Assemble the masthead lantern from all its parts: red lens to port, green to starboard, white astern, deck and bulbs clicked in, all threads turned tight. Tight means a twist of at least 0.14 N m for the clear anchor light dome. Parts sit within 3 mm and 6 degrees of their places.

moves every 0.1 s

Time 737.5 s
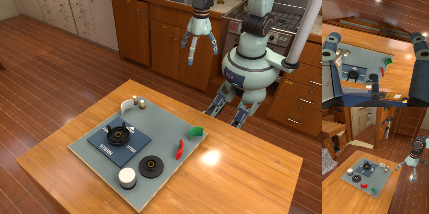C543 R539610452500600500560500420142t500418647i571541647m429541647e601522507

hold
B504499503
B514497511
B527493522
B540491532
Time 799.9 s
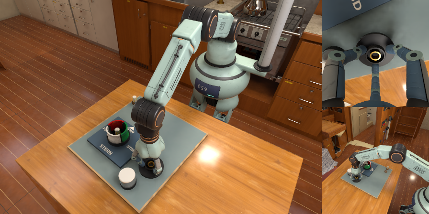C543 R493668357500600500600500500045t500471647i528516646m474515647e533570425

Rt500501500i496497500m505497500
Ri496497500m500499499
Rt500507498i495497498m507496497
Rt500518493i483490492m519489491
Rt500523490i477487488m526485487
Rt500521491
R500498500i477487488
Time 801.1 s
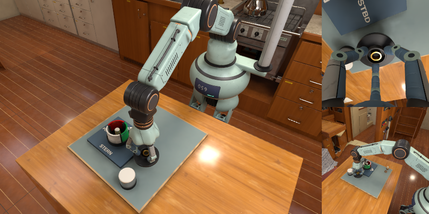C543 R487654362500600500600500501038t500475646i524514646m476514646e532561431

R467470529500498500500t500524488i471484483m530481481
R465480531500498500500t500527487i468482481m533480479
R464490533501498500500
R463498533
R465501530500499501500
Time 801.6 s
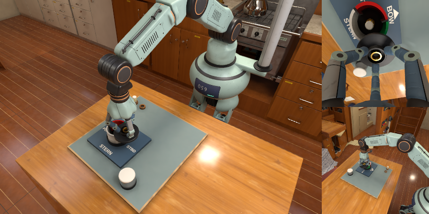C543 R470645378500600500600500505037t500475646i524514646m476514646e524556441

R473503524500499501500t500521491i475486487m527484485
R482502516t500518492i477487489m525485487
R491501508
hold
hold
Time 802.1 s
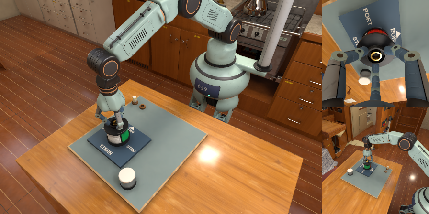C543 R459646387499600500600501506038t500475646i524514646m476514646e520556444

hold
R500502500
R500504500
R500505500
R501505500
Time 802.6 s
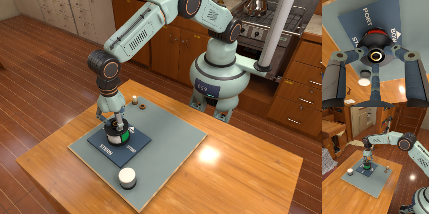C543 R459647387499600500600501506038t500475646i524514646m476514646e520557444

R501504500
R500503500
hold
hold
hold
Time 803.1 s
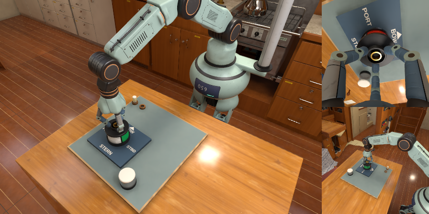C543 R460649387499600500600501506038t500475646i524514646m476514646e520557444

R500504500
R500508500
R500510500500500499500t500520491i475487487m526485486
R500513500t500523489i472485484m529483483
R500515500t500526487i470483482m531481481
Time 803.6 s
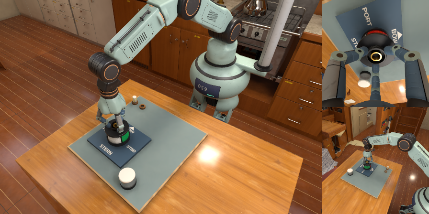C543 R459650387499600499600501506037t500475646i524514645m477514646e519558443

R501516500t500527486i469482481m533480479
R501516500i469482482m532480480
R501515500
R501510500
R501505500
R501500500
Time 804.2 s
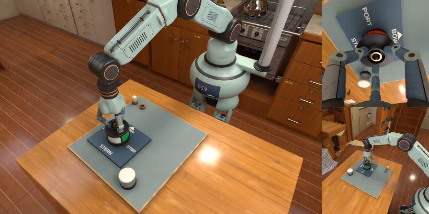C543 R459650387499600499600501506037t500475646i524514645m477514646e519558444

R501497500
R501496500
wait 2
R501498500t500514495i483490493m518490492
R501496501t500500499i499500500m501500500
R502485508t500498500i502501500m498501500
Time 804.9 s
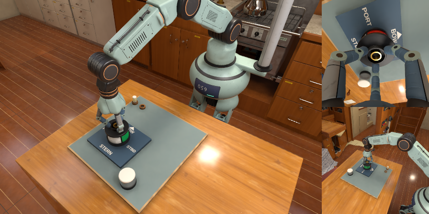C543 R460649387500600500600500506039t500474647i525514646m476514647e519557444

R504476519t500497500i503502500m497502500
R508481537t500494500i505503500m496502499
R510494549t500494500m496502500
R510502554t500495500
R510508555i501501501
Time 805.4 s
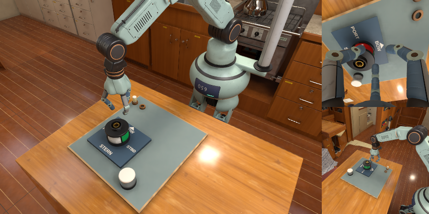C543 R463642404499600499600501506049t500468646i529516646m472516646e525541456

R511514553
R511519552
R510521550
R509522549
R508520545
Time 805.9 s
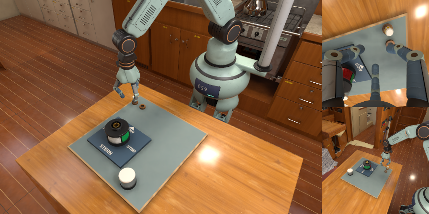C543 R469652435499600499600501506051t500466646i530517647m471517646e527533467

R508516538
R504509521
R501503507
hold
hold
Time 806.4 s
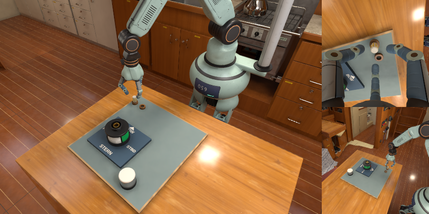C543 R471657446500600500600501506051t500466646i530517647m471517646e526532471

hold
R499509500t500504501i495497500m503498501
R498517499
R498520499t500505500i495497500m504498500
R499518499t500506500i495497500m505497500
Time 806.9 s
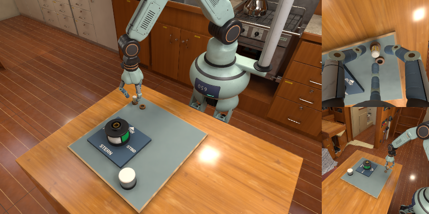C543 R471663445500600500600500506043t500470647i525515647m474515647e523535469

R500511500t500506500i495497500m505497500
Rt500506500i495497500m505497500
Rt500506500i495497500m505497500
Rt500506500i495497500m505497500
Rt500506500i495497500m505497500
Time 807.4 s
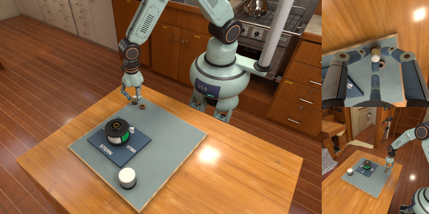C543 R471665445500600500600500506026t500479647i518511647m481511647e522536468

Rt500506500i495497500m505497500
Rt500506500i495497500m505497500
Rt500506500i495497500m505497500
Rt500502499i498499499m502499499
Rt500510494i486492492m513492492
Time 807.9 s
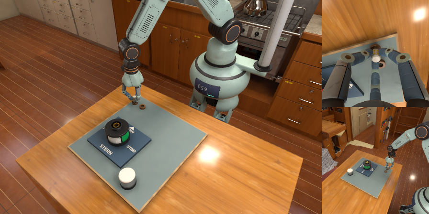C543 R471665445500600500600500506016t500485648i514508648m485509648e522536468

Rt500520488i475485482m525486482
Rt500526483i468481473m532482474
Rt500525484i469482474m531482476
hold
R500498499t500524485i469482475m530483477
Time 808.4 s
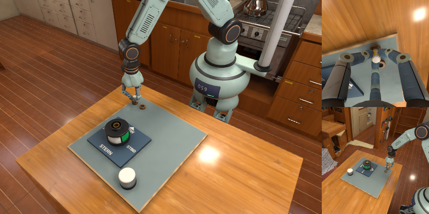C543 R471665445500600500600500506012t500487646i512508646m487507646e522536468

R500486497
R499473491
R496468476500500499500
R493469462
R491472454501500499500
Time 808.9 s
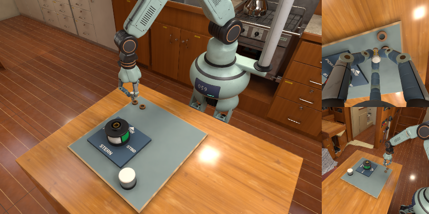C543 R469654438500600500600500506012t500487646i512508646m487507646e527533467

R490474451
R491475452
R491475451500500499500
R491479450
R490484449
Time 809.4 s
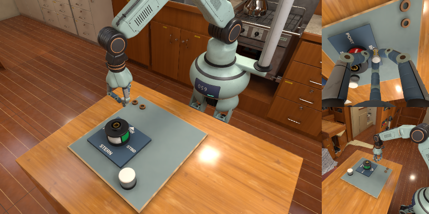C543 R464640412502600502600498506012t500487646i512508646m487507646e525540456

R490491449500500500500
R491499452
R494507465
R496510479
R498507491
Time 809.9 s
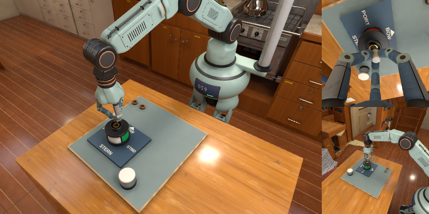C543 R460639388502600502600498506012t500487646i512508646m487507646e520556445

R499503497
hold
hold
R499502501
R499505501499500500500
